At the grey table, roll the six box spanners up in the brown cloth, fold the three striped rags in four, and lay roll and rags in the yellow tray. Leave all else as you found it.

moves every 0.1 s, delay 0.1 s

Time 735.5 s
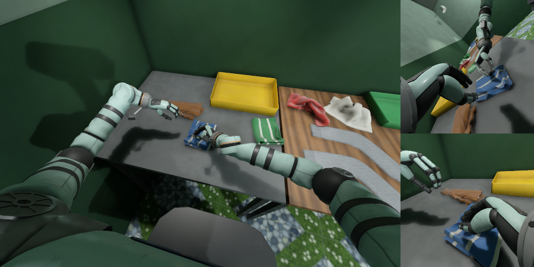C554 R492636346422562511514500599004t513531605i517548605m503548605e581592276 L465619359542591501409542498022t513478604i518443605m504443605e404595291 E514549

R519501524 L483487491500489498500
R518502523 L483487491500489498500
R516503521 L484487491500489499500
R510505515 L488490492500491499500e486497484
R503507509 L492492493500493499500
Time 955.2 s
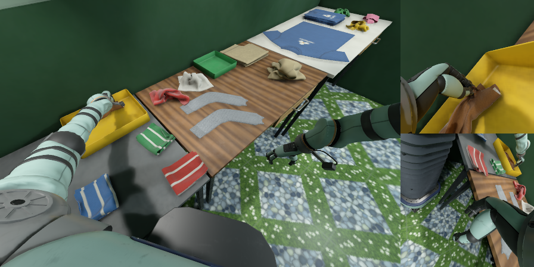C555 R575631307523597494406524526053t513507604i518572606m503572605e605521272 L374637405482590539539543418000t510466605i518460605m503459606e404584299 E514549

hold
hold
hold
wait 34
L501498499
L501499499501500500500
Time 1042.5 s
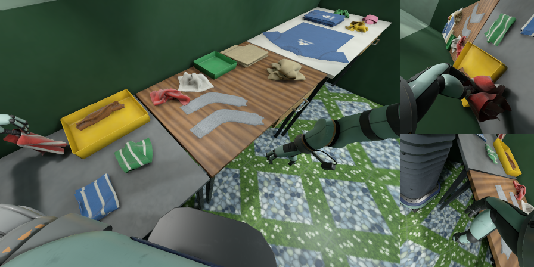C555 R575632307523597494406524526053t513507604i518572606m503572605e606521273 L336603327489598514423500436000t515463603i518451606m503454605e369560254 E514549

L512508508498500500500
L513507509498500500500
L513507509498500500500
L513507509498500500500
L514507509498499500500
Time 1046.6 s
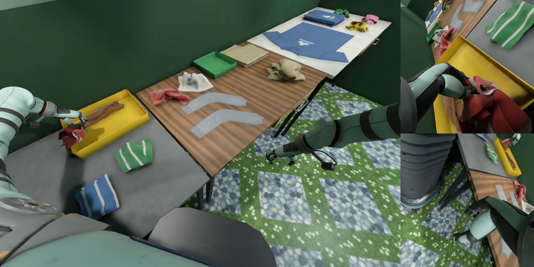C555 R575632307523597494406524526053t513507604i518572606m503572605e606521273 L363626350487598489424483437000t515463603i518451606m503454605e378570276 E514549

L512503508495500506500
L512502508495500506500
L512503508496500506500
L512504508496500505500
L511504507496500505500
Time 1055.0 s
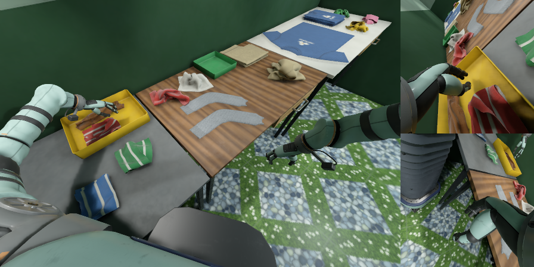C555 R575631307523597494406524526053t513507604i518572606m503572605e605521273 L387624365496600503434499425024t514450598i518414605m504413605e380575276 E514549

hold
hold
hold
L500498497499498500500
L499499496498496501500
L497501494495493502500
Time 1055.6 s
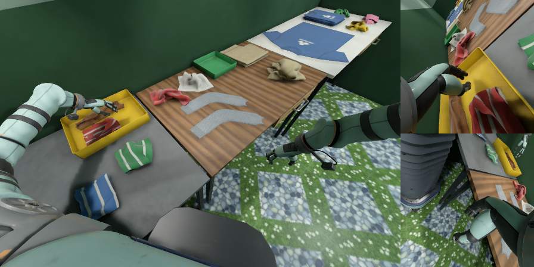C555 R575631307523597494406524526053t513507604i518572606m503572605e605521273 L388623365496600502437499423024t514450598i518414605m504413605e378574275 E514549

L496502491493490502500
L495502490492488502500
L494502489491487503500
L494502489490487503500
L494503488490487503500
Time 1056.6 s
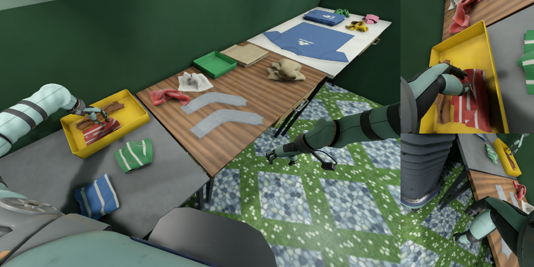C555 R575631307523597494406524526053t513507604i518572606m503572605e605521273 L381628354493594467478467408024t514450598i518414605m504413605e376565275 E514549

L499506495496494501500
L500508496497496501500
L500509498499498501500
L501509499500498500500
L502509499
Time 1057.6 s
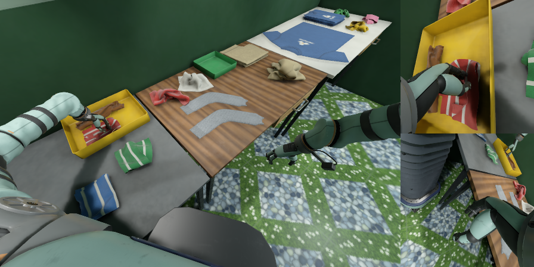C555 R575631307523597494406524526053t513507604i518572606m503572605e606521273 L380638352497591460491460409024t514450598i518414605m504413605e378569277 E514549

hold
hold
L499498499
L498498500500499500500
L497498500500498500500
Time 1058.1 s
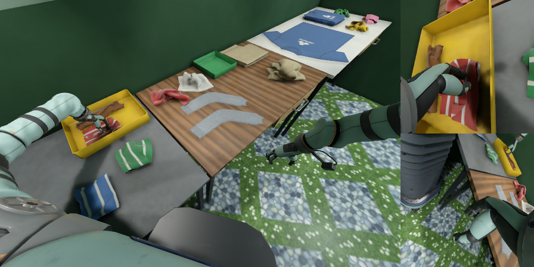C555 R575631307523597494406524526053t513507604i518572606m503572605e605521273 L380638352497591460491459409024t514450598i518414605m504413605e378570277 E514549

L495499501
L494499502500498501500
L494498502
L493498502501498500500
L493499502501497500500
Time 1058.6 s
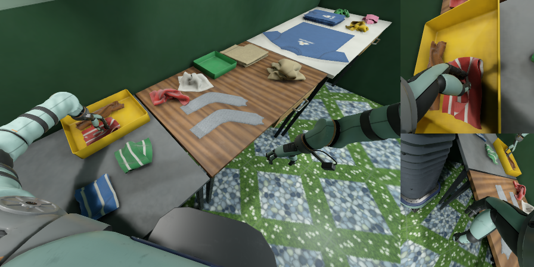C555 R575631307523597494406524526053t513507604i518572606m503572605e605521273 L377639353498591459495459409024t514450598i518414605m504413605e379570279 E514549

L493498502500497500500
L492498502500497500500
L492498503500497500500
L492498503500496500500
L493498502500496501500
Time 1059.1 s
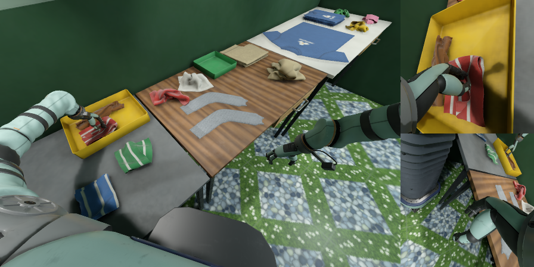C555 R575631307523597494406524526053t513507604i518572606m503572605e605521273 L372639355501591459500459409024t514450598i518414605m504413605e381571281 E514549

L493498502500497501500
L492498502500497500500
L492498502501496500500
L492498501501495500500
L492498499500494501500
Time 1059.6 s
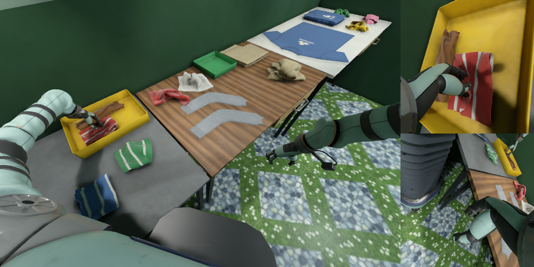C555 R575631307523597494406524526053t513507604i518572606m503572605e606521273 L367639357504592460508460409024t514450598i518414605m504413605e383572284 E514549

L492498497500493501500
L492498495500493500500
L492498494500493500500
L492497495500492500500
L493497495500493500500
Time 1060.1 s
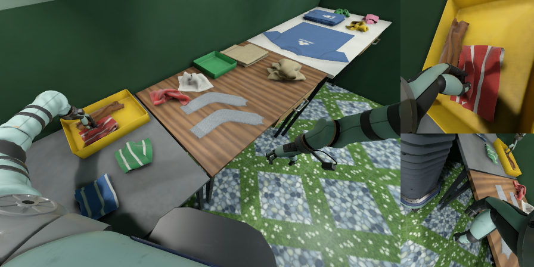C555 R575631307523597494406524526053t513507604i518572606m503572605e606521273 L362639355510591460521459411024t514450598i518414605m504413605e382571284 E514549

L494498495500494501500
L496498496500495501500
L498498497500497500500
L499498498
hold
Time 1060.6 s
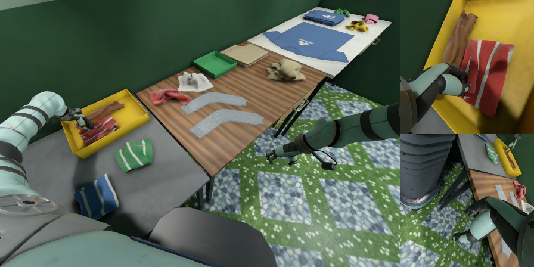C555 R575631307523597494406524526053t513507604i518572606m503572605e606521273 L360639354512591461528459413024t514450598i518414605m504413605e382571283 E514549

hold
L501499498501499500500
L502499497502498501500
L502498496504496502500
L501499494505494502500
L501500493505494502500
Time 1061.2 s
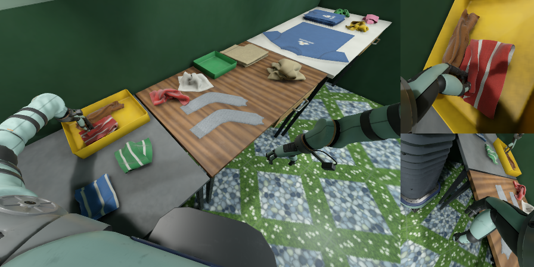C555 R575631307523597494406524526053t513507604i518572606m503572605e606521273 L360639354512593465531462413024t514450598i518414605m504413605e380570280 E514549

L502500494505494502500
L502499495505494502500
L503500495505494502500
L502499495504496501500
L502499496502498501500
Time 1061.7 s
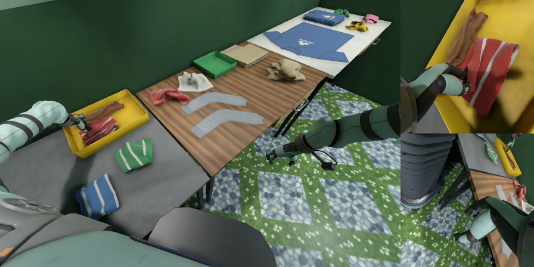C555 R575631307523597494406524526053t513507604i518572606m503572605e606521273 L361640352512596475543472414024t514450598i518414605m504413605e375567273 E514549

L501498498501499500500
L501498499501499500500
hold
hold
Li500498499m500506500
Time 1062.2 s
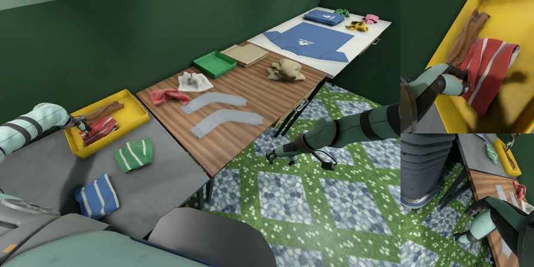C555 R575631307523597494406524526053t513507604i518572606m503572605e606521273 L361641351512597478545475415024t514450598i518414605m504413605e375567271 E514549

Li500504501m500518500
Li500518503m499515501
Li502518503m499512502
Li502518501m499511501
Li500518499m500512500
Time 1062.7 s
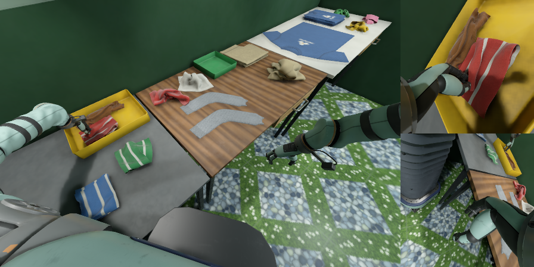C555 R575631307523597494406524526053t513507604i518572606m503572605e606521273 L361641351512597478545475415008t514450598i518430609m503429606e375567271 E514549

Lm500513499
Lm501513498
Lm501512498
Lm501512497
Lm500510497
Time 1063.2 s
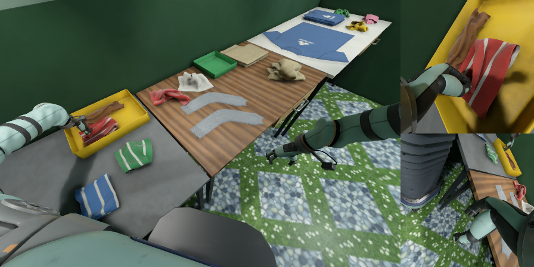C555 R575631307523597494406524526053t513507604i518572606m503572605e606521273 L361641351512597478545475415000t514453600i519446608m503448605e375567271 E514549

hold
Li500501500
hold
Lt501501499i499495500m500497502
Lt503492494i498492500m500489501
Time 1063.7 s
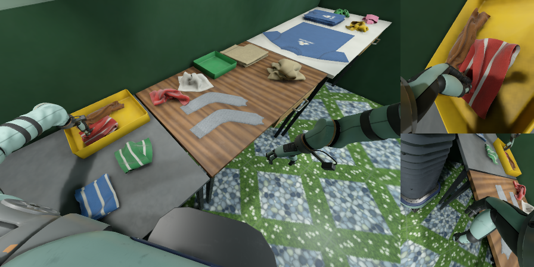C555 R575631307523597494406524526053t513507604i518572606m503572605e606521273 L361641351512597478545475415000t514453600i519446608m503455603e375567271 E514549

Lt503492494i498489500m501489501
Li499489500m501485504
Li500490500m500483504
Li500490500m500483503
Li500489499m500486500
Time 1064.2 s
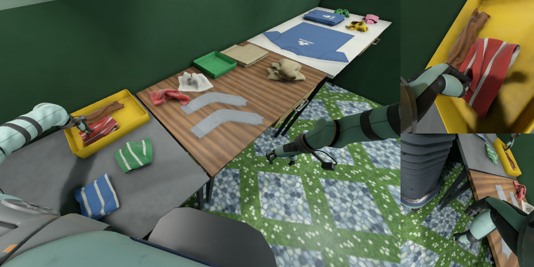C555 R575631307523597494406524526053t513507604i518572606m503572605e606521273 L361641351512597478545475415000t516448595i517436609m504438608e375567271 E514549

Li500488498m500487498
Li500486498m500487498
Li501487497m500488498
hold
hold
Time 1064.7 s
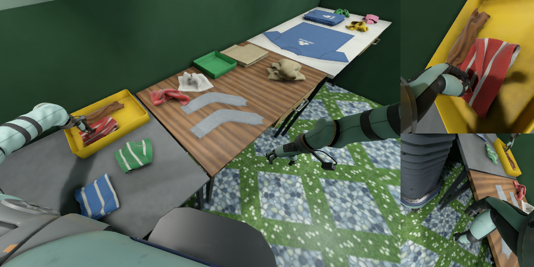C555 R575631307523597494406524526053t513507604i518572606m503572605e606521273 L361641351512597478545475415016t517446593i517417606m504416606e375567271 E514549

hold
L500496499500501500500
L500494498499501500500
L501491497499501500500
L501488497499502499500t498500500
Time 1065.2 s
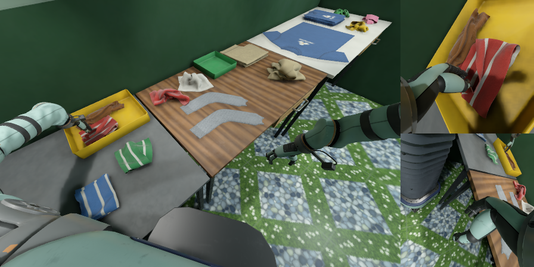C555 R575631307523597494406524526053t513507604i518572606m503572605e606521273 L361639351512597477544474414020t517446594i518413605m504413606e374565271 E514549

L501487496498503499500
L501486495498503499500t498500500
L502486495498503499500t498499499
L503488493497504499500
L505490490496506498500
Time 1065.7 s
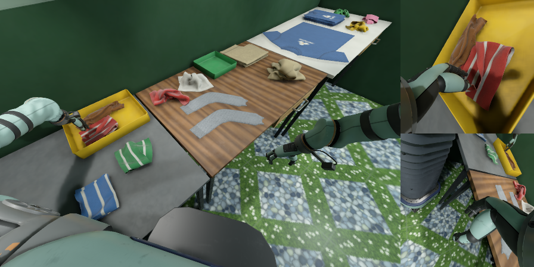C555 R575631307523597494406524526053t513507604i518572606m503572605e606521273 L362634349512596473540470413020t514446593i518413605m504413606e373562270 E514549

L507492486496508498500
L508493484495509498500
L509494483494510498500t501501501
L508495484495509499500
L507496486496508499500
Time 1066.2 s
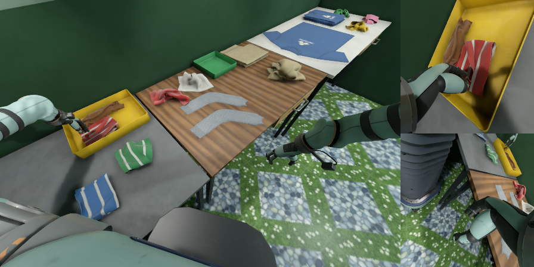C555 R575631307523597494406524526053t513507604i518572606m503572605e606521273 L365630341509592462523461411020t514445593i518413605m504413606e371555267 E514549

L506496489497506498500t499500500
L504497492498504499500
hold
L501498498499500500500t501500500
Lt503500500
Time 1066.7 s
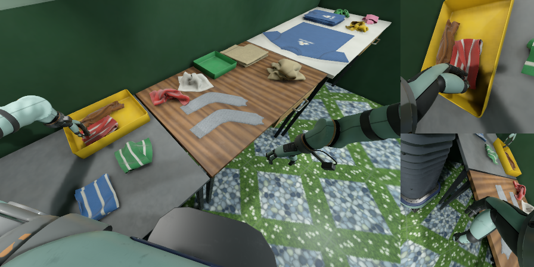C555 R575631307523597494406524526053t513507604i518572606m503572605e606521273 L367629337507590458515457411020t513445593i518413605m504413606e371554266 E514549

hold
Lt500517508i500504501m500502500
L500498500502499500500t497532511i500510500m500507499
L499499502504497501500i500513500m500511499
L498501504506495503500i500510500m500512500
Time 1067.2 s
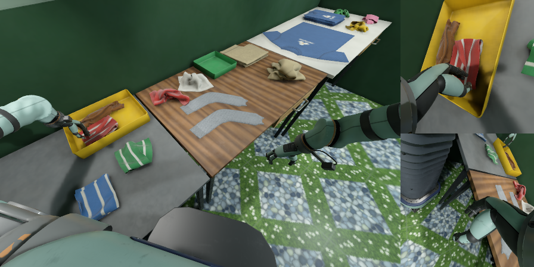C555 R575631307523597494406524526053t513507604i518572606m503572605e606521273 L367629337508590458516457411029t515458600i518418606m504415605e371554266 E514549

L498502507508492503500i500511500m500513500
L497503508509490504500i500512500m500512500
L497504509510490505500i500511500m500512500
L497503509511490505500i500512500m500512500
L497503509512489505500i500506500m500510500
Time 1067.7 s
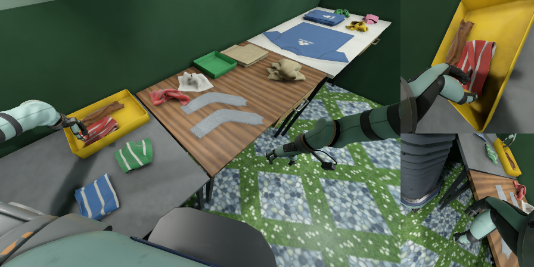C555 R575631307523597494406524526053t513507604i518572606m503572605e606521273 L365632342507596473532472409029t513477604i518436606m504434605e370554265 E514549

L497504509512489505500i500505500m500505500
L497504509511490504500t500499500m499500500
L497503509510491504500t500493498i500506498m500500499
L498502508509492504500t500499500i500502500m500501500
L499501505507494503500t500502500i500499500m500502500
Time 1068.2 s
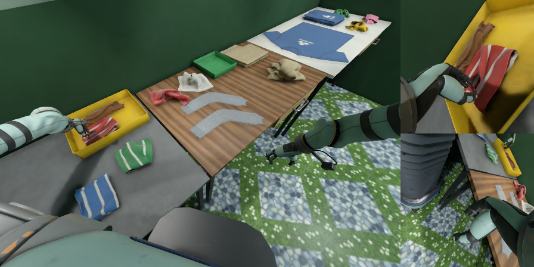C555 R575631307523597494406524526053t513507604i518572606m503572605e606521273 L363635349502600495551494414019t513475604i518445605m503442605e370558263 E514549

L500500503504496502500
L500499501502498501500
hold
hold
L501499498
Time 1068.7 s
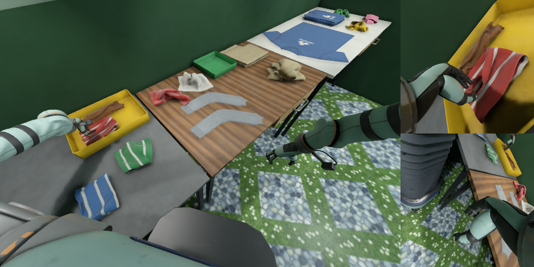C555 R575631307523597494406524526053t513507604i518572606m503572605e606521273 L362636351499600502557502418021t513477604i518444605m503444605e371562263 E514549

L501501498
L501502499
L501503499
L501505499
L500506499
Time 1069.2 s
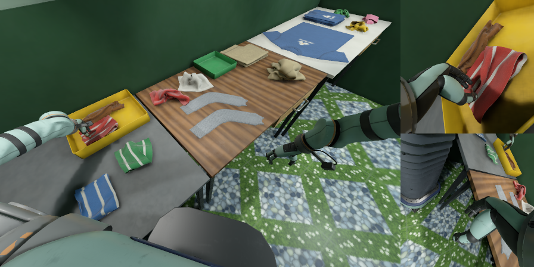C555 R575631307523597494406524526053t513507604i518572606m503572605e606521273 L363638351499600502557502418021t513477604i518444605m503444605e371564263 E514549

L500505498
L501505498
L501505499
L501503499
L500502499
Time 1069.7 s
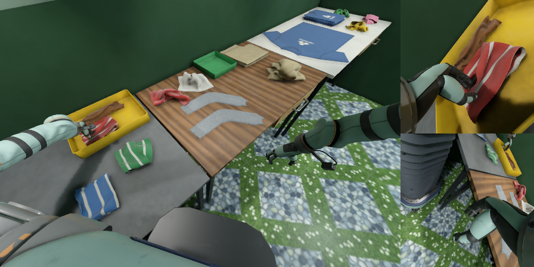C555 R575631307523597494406524526053t513507604i518572606m503572605e606521273 L363642351499600502557502418021t513477604i518444605m503444605e372567263 E514549

L500501499
hold
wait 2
Lt500496500i500505500m500504500
hold
Li500505500m500504500
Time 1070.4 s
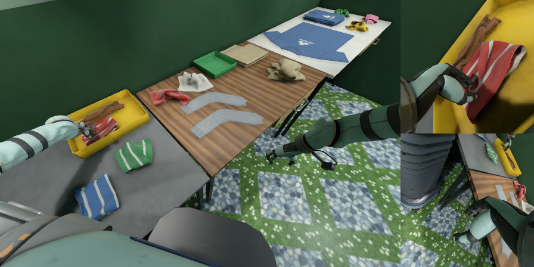C555 R575631307523597494406524526053t513507604i518572606m503572605e606521273 L363643351499600502557502418015t513475604i518447605m503447605e372568263 E514549

Lt500497500i500505500m500504500
Lt500497500i500505500m500504500
Lt500497500i500505500m500504500
Lt500496500i500506500m500505500
Li500506499m500505500
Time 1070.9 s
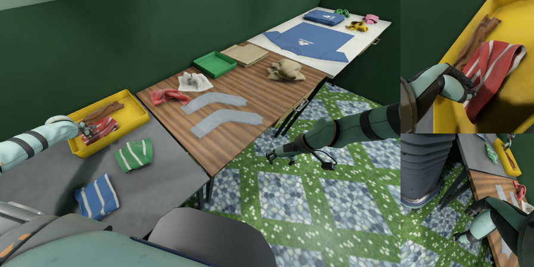C555 R575631307523597494406524526053t513507604i518572606m503572605e606521273 L363643351499600502557502418005t513471604i518454606m503452605e372568263 E514549

Lt500496500i500506499m500505500
Lt500496500i500506498m500505500
Lt500495500m500505500
Lt500498499m500506499
Lt500490497i499505498m500503498
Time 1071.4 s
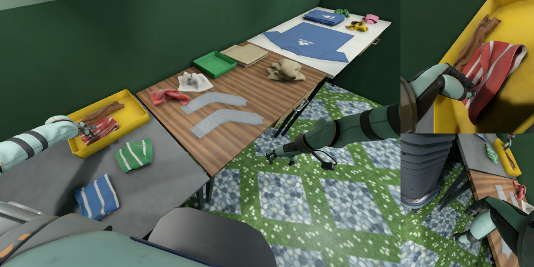C555 R575631307523597494406524526053t513507604i518572606m503572605e605521273 L363643351499600502557502418000t513470605i519458605m503458606e372568263 E514549

Lt502477491i497513494m501507496
Lt504466483i496520489m501510494
Lt504465480i496522487m501511493
Li495521488
hold
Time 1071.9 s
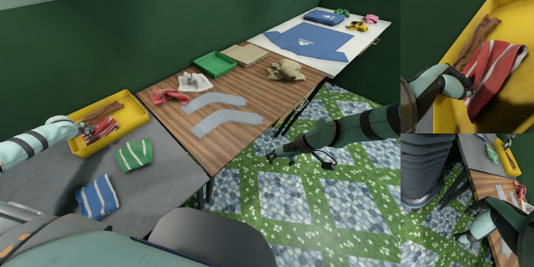C555 R575631307523597494406524526053t513507604i518572606m503572605e606521273 L363643351499600502557502418000t514466604i518460605m504461604e372568263 E514549

Lt504468481i497521488
hold
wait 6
L500497499
hold
L499496500
